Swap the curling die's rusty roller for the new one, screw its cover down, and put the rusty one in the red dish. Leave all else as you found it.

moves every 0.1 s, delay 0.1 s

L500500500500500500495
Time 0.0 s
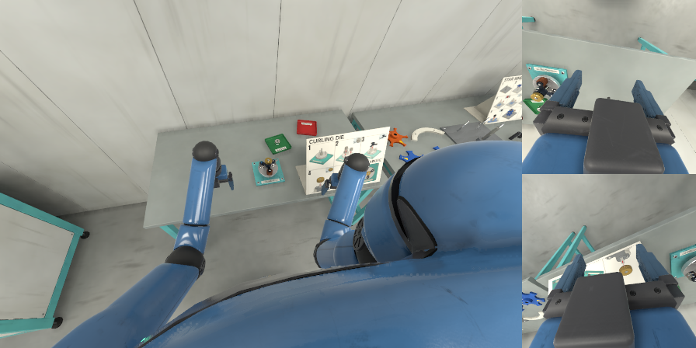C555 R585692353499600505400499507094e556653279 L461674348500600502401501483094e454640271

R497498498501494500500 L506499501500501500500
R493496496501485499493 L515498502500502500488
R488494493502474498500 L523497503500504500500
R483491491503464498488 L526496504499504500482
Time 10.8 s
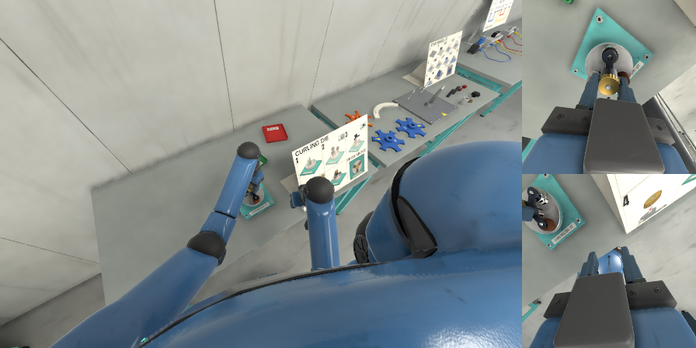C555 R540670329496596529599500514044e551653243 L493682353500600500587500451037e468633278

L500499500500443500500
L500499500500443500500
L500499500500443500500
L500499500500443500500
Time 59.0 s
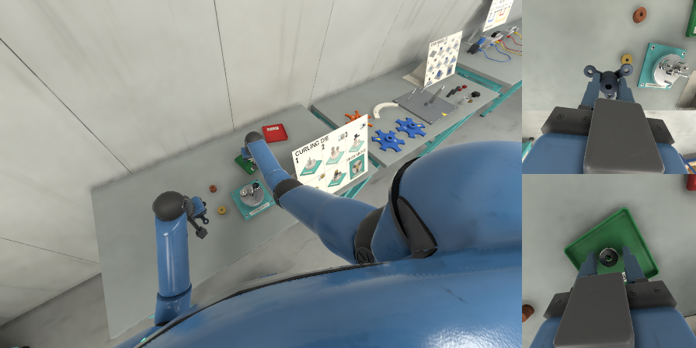C555 R488703411487594533593499538047e526632319 L446668318499595531586485549033e449654232

R501499500500500500467
hold
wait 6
R500498499
hold
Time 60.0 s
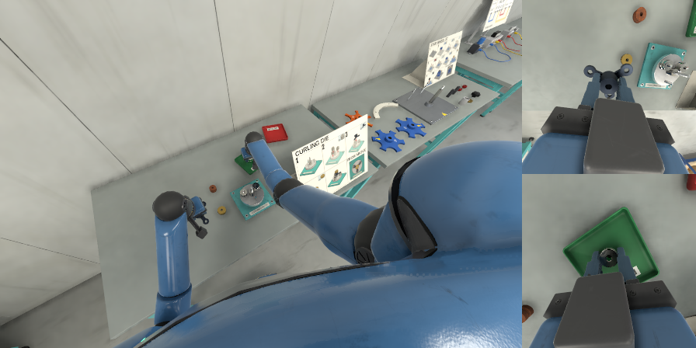C555 R488704411487594533593499538031e526632319 L446668318499595531586485549033e449654232

hold
hold
R500487500
R500474499
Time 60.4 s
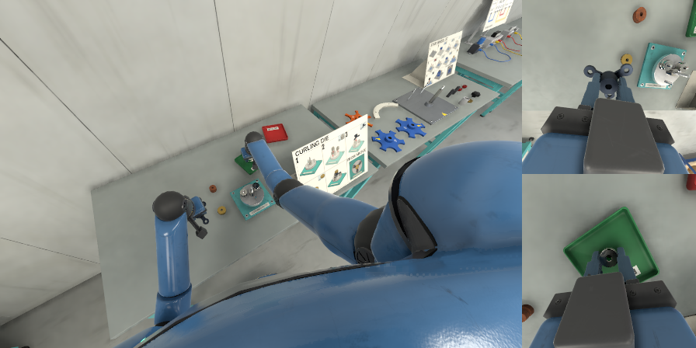C555 R488703411487594533593499538031e526632319 L446668318499595531586485549033e449654232

R501464496
R501458492500499500500
R502457485
R503459478500498500500
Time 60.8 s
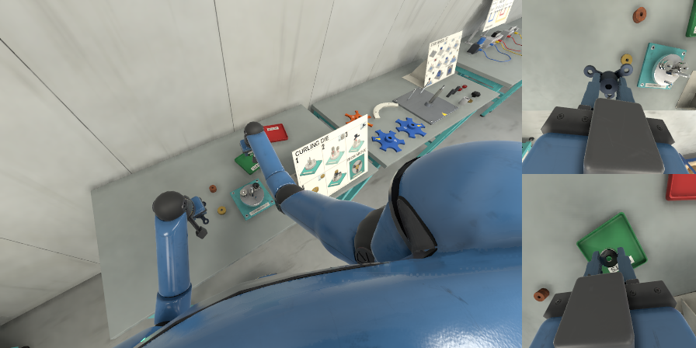C555 R489686408487593533592499539031e527635316 L446668318499595531586485549033e449654232

R504466468
R505473460499497500500
R506481454499496500500
R507487450500497500500
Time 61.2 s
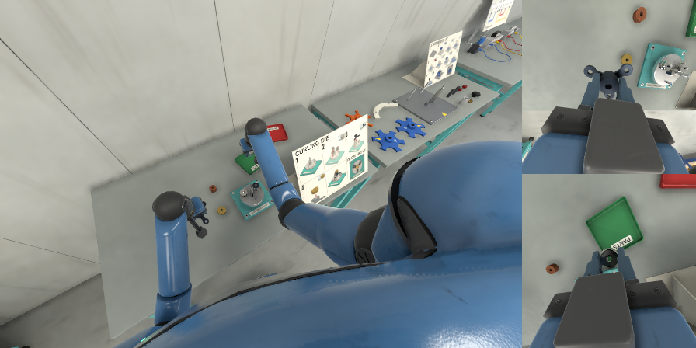C555 R491672393485593533591500542031e530642306 L446668318499595531586485549033e449654232

R508494447500497500500
R508498446499496500500
R507500446499496500500
R507500446499496500500
